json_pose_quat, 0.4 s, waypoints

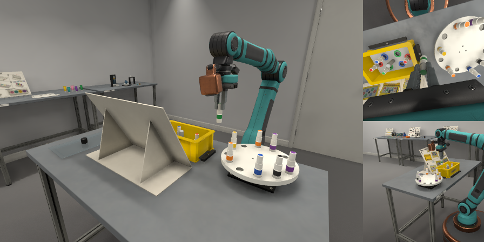R 336 -75 217, 1 1 -100, 14 99 1, 15. Camera 1023 133 386, -83 -46 -31, -49 87 0
{"arm": {"position": [0.336, -0.075, 0.217], "rotation": [0.003, 0.069, 0.998, 0.005], "gripper": 0.015}}

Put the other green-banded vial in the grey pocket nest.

{"arm": {"position": [0.319, -0.177, 0.193], "rotation": [0.000, 0.068, 0.998, -0.001], "gripper": 0.000}}
